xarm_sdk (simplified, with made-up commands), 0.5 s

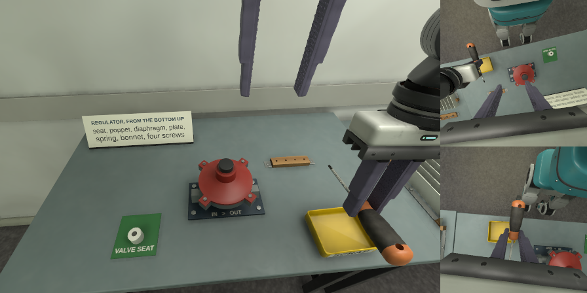R 305 -241 182, -21 0 -98, -2 100 0, 26. L 390 -71 362, 0 0 -100, 0 100 0, 64. Base. Head 0 46. Camera 150 0 489, 70 0 -72, 0 -100 0
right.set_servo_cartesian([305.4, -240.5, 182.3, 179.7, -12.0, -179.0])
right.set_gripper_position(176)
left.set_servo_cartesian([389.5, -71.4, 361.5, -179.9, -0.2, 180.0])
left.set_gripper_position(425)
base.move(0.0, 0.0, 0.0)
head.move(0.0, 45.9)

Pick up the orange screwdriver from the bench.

right.set_servo_cartesian([319.6, -210.0, 208.2, 179.7, -34.4, -216.4])
right.set_gripper_position(0)
left.set_servo_cartesian([389.7, -71.2, 361.4, -179.9, -0.2, 180.0])
base.move(-0.1, 0.0, 0.0)
head.move(-0.2, 45.8)
